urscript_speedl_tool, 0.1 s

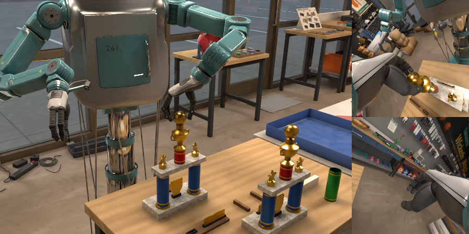R -326 460 1023, 11 94 -32, 4 -33 -94, 34, tips 15 22 124, 21 71 125, 4 72 125. L 18 441 1142, 0 100 0, 100 1 7, 47, tips 18 -16 125, 21 -77 126, 3 -77 125. Base. Camera 781, 0 36 93, 100 -1 0

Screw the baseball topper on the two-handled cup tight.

speedl(in_tool([0.000, 0.000, 0.000, 0.00, 0.00, 0.00]), a=5) # right
rq_move(165) # right
set_thumb([0.000, 0.000, 0.000]) # right
set_index([0.000, 0.000, 0.000]) # right
set_middle([0.000, 0.000, 0.000]) # right
speedl(in_tool([0.000, 0.000, 0.000, 0.00, 0.00, 0.00]), a=5) # left
rq_move(121) # left
set_thumb([-0.008, -0.009, 0.000]) # left
set_index([0.000, 0.000, 0.000]) # left
set_middle([0.000, 0.000, 0.000]) # left
set_base([0.000, 0.000, 0.00])
